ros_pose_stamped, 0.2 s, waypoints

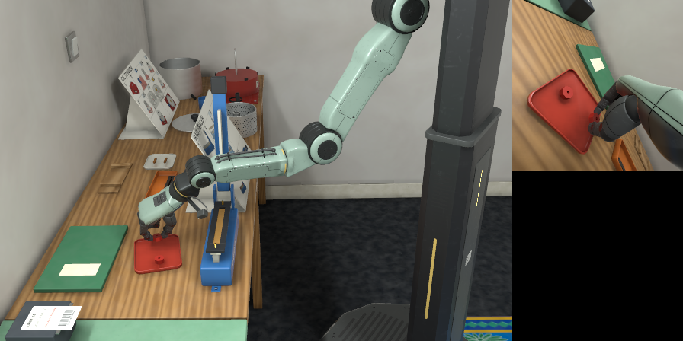R 559 513 42, 32 -20 -93, 62 79 4, 8, tips 19 37 149, 21 75 150, 8 53 81, -13 48 73. Base. Camera -492 1414 941, 54 -71 -46, -81 -59 -4
pose: {position: {x: 0.5588, y: 0.5129, z: 0.0425}, orientation: {x: 0.324, y: 0.927, z: -0.044, w: 0.186}}
gripper: {position: 0.0082}
thumb: {thumb_x: 0.0186, thumb_y: 0.0366, thumb_z: 0.1486}
index: {index_x: 0.0210, index_y: 0.0753, index_z: 0.1503}
middle: {middle_x: 0.0080, middle_y: 0.0527, middle_z: 0.0815}
ring: {ring_x: -0.0133, ring_y: 0.0484, ring_z: 0.0728}
base: {forward: 0.0000, left: 0.0000, turn_left: 0.000}

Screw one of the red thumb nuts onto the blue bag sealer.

pose: {position: {x: 0.5587, y: 0.5129, z: 0.0465}, orientation: {x: 0.324, y: 0.927, z: -0.045, w: 0.185}}
gripper: {position: 0.0000}
thumb: {thumb_x: 0.0206, thumb_y: 0.0475, thumb_z: 0.1460}
index: {index_x: 0.0224, index_y: 0.0654, index_z: 0.1477}
middle: {middle_x: 0.0080, middle_y: 0.0527, middle_z: 0.0775}
ring: {ring_x: -0.0134, ring_y: 0.0494, ring_z: 0.0698}
